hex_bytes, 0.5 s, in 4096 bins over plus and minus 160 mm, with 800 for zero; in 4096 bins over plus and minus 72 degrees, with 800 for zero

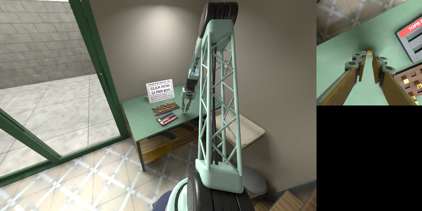R 280 743 825, -1 100 0, -99 -1 12, 19. Base. Camera 804, 0 64 77, 100 0 0

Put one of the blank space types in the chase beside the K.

7FB8038E3800800800E47800800800
